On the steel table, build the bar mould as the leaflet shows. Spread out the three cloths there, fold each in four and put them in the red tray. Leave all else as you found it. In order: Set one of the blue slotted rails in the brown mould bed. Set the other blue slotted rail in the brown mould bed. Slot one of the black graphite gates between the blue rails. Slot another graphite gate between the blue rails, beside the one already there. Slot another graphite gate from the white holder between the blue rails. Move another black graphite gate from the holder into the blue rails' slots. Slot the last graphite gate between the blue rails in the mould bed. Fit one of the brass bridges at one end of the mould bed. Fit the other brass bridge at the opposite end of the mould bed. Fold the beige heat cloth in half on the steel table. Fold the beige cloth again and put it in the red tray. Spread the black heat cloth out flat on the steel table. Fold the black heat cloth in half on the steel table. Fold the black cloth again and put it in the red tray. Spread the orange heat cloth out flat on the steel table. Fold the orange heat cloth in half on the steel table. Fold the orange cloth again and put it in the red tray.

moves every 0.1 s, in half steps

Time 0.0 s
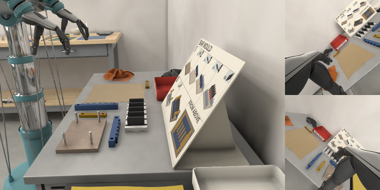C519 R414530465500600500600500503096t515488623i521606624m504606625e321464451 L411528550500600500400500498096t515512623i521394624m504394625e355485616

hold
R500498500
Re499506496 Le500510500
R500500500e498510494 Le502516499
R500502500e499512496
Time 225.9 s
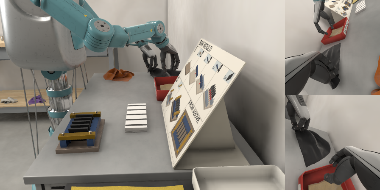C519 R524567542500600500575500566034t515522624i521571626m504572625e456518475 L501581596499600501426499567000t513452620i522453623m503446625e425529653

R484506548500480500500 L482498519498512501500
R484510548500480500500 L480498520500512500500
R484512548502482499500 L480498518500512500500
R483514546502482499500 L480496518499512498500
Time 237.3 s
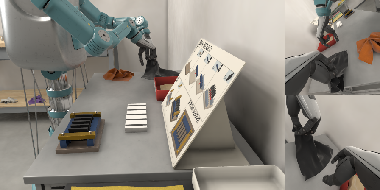C519 R500568576500600500599500514029t515516625i515577626m506544574e449527504 L499569617500600500459500591000t513452620i522453623m504445625e426517665

R499520511500532500500e506486531 L499524511500506500500
R499518511500528500500e506484531 L499522511500506500500
R499516511500524500500e507484527 L500518508500506500500
R500512506500518500500e507486519 L502512506
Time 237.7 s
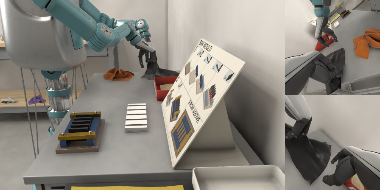C519 R500571578500600500600500493029t515516625i515577626m506544574e450524510 L499573620500600500463500593000t513452620i522453623m504445625e426518664

R499506502500510500500e505492511 L501508504
hold
hold
R500500500500500500500
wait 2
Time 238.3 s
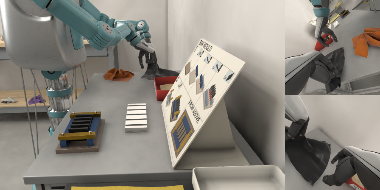C519 R499572578500600500599500489029t515516625i515577626m506544574e451523511 L499574620500600500464500593000t513452620i522453623m504445625e426518664

R501508502
R501516504500502500500e504494507
R502530508500506500500e506488515
R505538509500508500500e504486522
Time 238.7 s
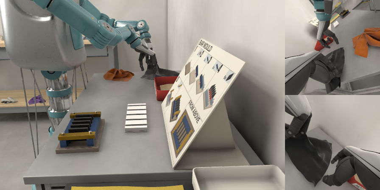C519 R500576579500600500599500487029t515516625i515577626m506544574e451522513 L499574620500600500464500593000t513452620i522453623m504445625e426518664

R506544509500508500500e500488525
R504542507500508500500e499488525
R503534503e499492519
R502524501e499494511
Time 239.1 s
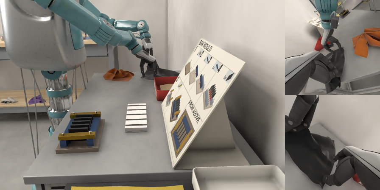C519 R501585581500600499598500481029t515516625i515577626m506544574e451520518 L499574620500600500464500593000t513452620i522453623m504445625e426518664

R500516500
R501510502
hold
R500502500
